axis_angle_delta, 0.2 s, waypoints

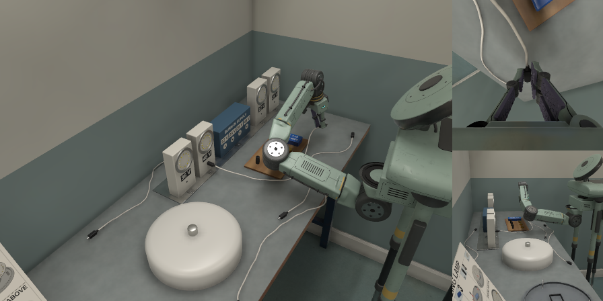R 518 -394 86, -19 -25 -95, 80 -60 0, 13. Base. Camera 219 994 976, 39 -70 -60, -88 -46 -4

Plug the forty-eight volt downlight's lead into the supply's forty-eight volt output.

position: 2.5 0.9 5.7; rotation: 0.00 0.00 1.00 17.0; gripper: 0.0
